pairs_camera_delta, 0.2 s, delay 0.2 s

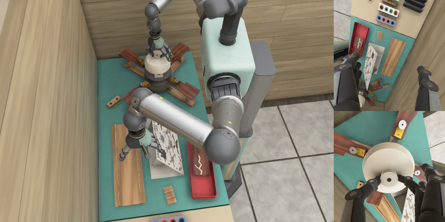R -58 -335 1779, 4 55 84, 98 16 -15, 32, tips 0 -26 144, 23 79 144, 0 23 146, -23 78 145. L -102 157 1154, 1 56 83, -93 31 -20, 126, tips 0 76 145, 23 -74 147, 0 -74 147, -23 -74 147. Base. Camera 1565, 0 -56 -83

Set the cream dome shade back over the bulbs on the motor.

R: position x=+1 y=+11 z=+16 rotation rx=-0.1 ry=-0.1 rz=+0.1 grip=-14 thumb thumb_x=+0 thumb_y=+21 thumb_z=-8 index index_x=+0 index_y=+0 index_z=+0 middle middle_x=+0 middle_y=-31 middle_z=-13 ring ring_x=+0 ring_y=+0 ring_z=+0 | L: position x=+1 y=+0 z=+0 | base forward=+0 left=+0 turn_left=+0.0
